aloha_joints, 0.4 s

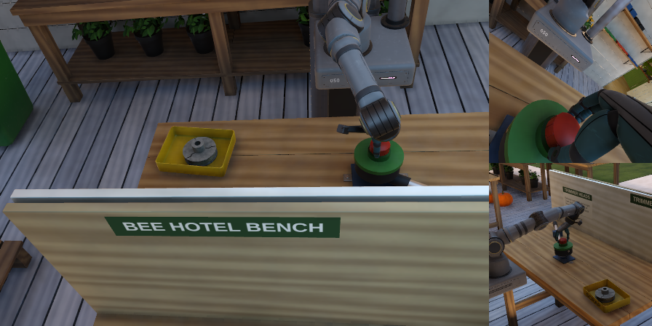R joints 16 70 51 41 -24 111 -139, 513 49 123, 0 1 -100, -92 39 0, 41, tips 13 12 105, 18 67 106, 3 65 106. Torso joints 558. Base. Camera 1263 -109 918, -65 -16 -74, -9 99 -13
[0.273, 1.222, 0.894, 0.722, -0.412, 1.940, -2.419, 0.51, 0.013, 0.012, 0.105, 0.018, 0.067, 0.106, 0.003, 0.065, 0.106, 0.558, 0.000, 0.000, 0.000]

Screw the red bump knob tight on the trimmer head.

[0.562, 1.045, 0.916, 1.147, -0.162, 1.469, -1.901, 0.29, 0.014, 0.027, 0.102, 0.018, 0.056, 0.104, 0.003, 0.060, 0.104, 0.558, 0.000, 0.000, 0.000]
